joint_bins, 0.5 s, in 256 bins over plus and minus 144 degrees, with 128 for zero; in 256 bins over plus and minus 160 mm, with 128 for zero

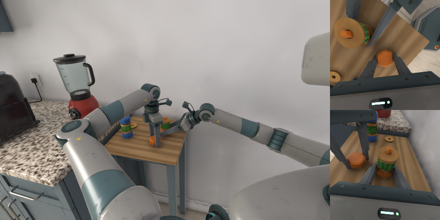R joints 65 16 -62 91 -122 53 8, 738 136 878, 44 71 -55, 85 -52 0, 56. L joints 91 35 -83 90 -89 98 -19, 661 203 879, 0 0 -100, -96 -27 1, 57. Torso joints 566. Base. Camera -33 251 1388, 89 -14 -44, -18 -98 -5

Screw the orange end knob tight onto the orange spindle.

128 128 128 128 128 128 128 92 130 128 129 128 129 130 141 93 128 128 128 128
